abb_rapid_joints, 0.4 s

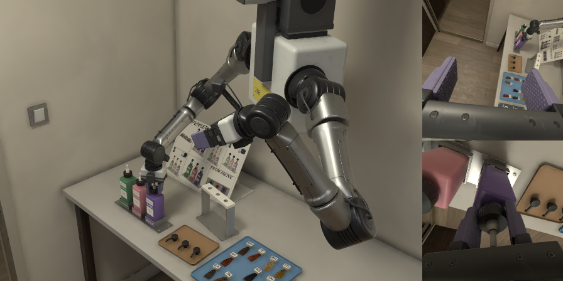R joints 13 47 -48 84 46 -64 -28, 379 -375 170, 0 0 -100, -84 54 0, 37. L joints 21 58 23 125 -70 88 -14, 389 354 779, 43 -75 -51, -86 -51 3, 94. Torso joints 763. Base. Camera 743 1351 1313, -29 -84 -46, -95 33 1
T_ROB_R: MoveAbsJ [13.2,46.6,-48.4,83.7,45.6,-63.6,-28.4], vmax, fine, tool0;
T_ROB_R: g_MoveTo 37.1;
T_ROB_L: MoveAbsJ [20.9,57.9,23.1,124.6,-70.0,88.0,-14.2], vmax, fine, tool0;
T_ROB_L: g_MoveTo 94.0;
Set_torso [763.2];
Set_base [0.0,0.0,0.0];

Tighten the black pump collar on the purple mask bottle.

T_ROB_R: MoveAbsJ [10.4,44.6,-42.9,83.6,43.7,-65.8,-9.0], vmax, fine, tool0;
T_ROB_R: g_MoveTo 32.1;
Set_base [-0.1,0.2,0.0];
